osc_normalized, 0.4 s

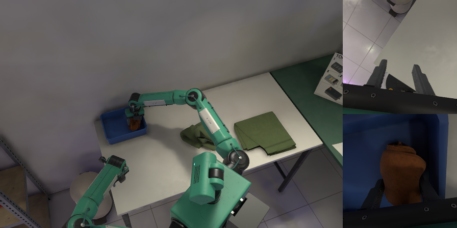R 771 -221 33, 8 12 -99, -49 -86 -14, 61. L 498 158 175, 13 2 -99, -7 -100 -3, 49. Base. Camera -149 489 1650, 39 -45 -80, -77 -64 -1

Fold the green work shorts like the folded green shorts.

[0.002, 0.008, 0.042, 0.000, 0.000, 0.000, -0.30, 0.000, 0.000, 0.000, 0.000, 0.000, 0.000, 0.10, 0.000, 0.000, 0.000]
